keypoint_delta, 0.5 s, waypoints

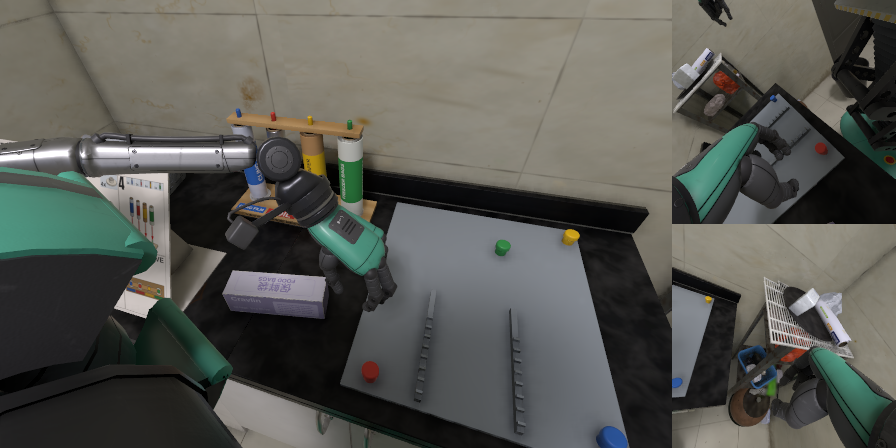R 463 215 -16, 0 100 0, 76 0 65, 11, tips 14 28 124, 15 65 125, 7 44 74, -10 41 66, -22 39 60. L 4 404 280, 0 100 1, -88 -1 47, 36, tips 15 -22 124, 23 -72 126, 6 -73 126, -10 -40 66, -21 -39 60. Base. Head 42 40. Camera 1346, -4 69 73, 100 5 0

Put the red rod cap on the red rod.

R500500500497500497504500503t499500500i500500501m500500500r500500499l500500500 L519555438513501507487501487t500500500i500499500m500500500r500500500l500500500 B500500500 E500500
